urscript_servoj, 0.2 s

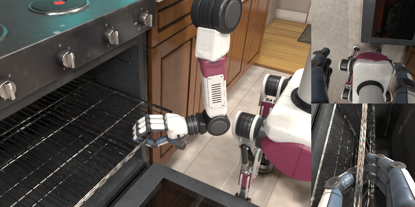R joints 72 6 11 65 42 87 0, 525 -417 557, 60 -77 -21, 13 -16 98, 3, tips 0 -6 143, 23 14 146, 0 14 146, -23 14 146. L joints 120 19 50 129 81 53 18, 387 80 775, 0 0 -100, 0 -100 0, 126, tips 0 76 145, 23 -74 147, 0 -74 147, -23 -74 147. Torso joints 146. Camera 1115 30 1168, -70 -46 -55, -55 84 0
servoj([1.2522, 0.1019, 0.1839, 1.1358, 0.7301, 1.5181, -0.0003]) # right
rq_move(250) # right
set_thumb([0.000, -0.006, 0.143]) # right
set_index([0.023, 0.014, 0.146]) # right
set_middle([0.000, 0.014, 0.146]) # right
set_ring([-0.023, 0.014, 0.146]) # right
servoj([2.0902, 0.3241, 0.8707, 2.2433, 1.4056, 0.9322, 0.3055]) # left
rq_move(0) # left
set_thumb([0.000, 0.076, 0.145]) # left
set_index([0.023, -0.074, 0.147]) # left
set_middle([0.000, -0.074, 0.147]) # left
set_ring([-0.023, -0.074, 0.147]) # left
set_torso([0.146])

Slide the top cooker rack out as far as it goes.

servoj([1.2394, 0.0216, 0.2293, 1.1151, 0.7793, 1.5705, -0.0481]) # right
rq_move(255) # right
set_thumb([0.000, 0.021, 0.124]) # right
set_index([0.023, -0.002, 0.139]) # right
set_middle([0.000, -0.002, 0.139]) # right
set_ring([-0.023, -0.001, 0.139]) # right
